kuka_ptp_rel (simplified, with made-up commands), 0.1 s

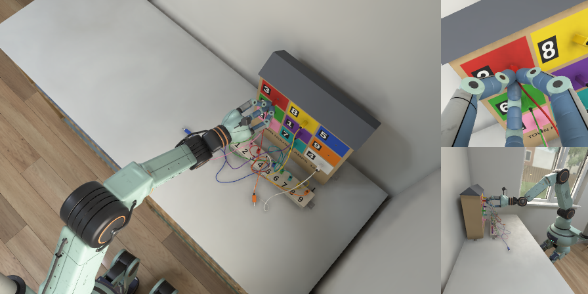R joints 5 21 100 -158 41 -55, 710 -120 288, 94 -32 -6, -25 -59 -77, 3, tips 0 -7 147, 9 5 147, -9 5 147. Torso joints 166. Base. Camera 191 -310 1284, 32 21 -92, 58 -81 1

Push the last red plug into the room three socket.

PTP_REL {A1 -0.05, A2 0.53, A3 -1.09, A4 0.34, A5 -0.53, A6 -0.41}
GRIP(0.0)
SET_thumb({thumb_x 0.0, thumb_y 2.4, thumb_z 0.1})
SET_index({index_x -1.8, index_y -0.4, index_z 0.2})
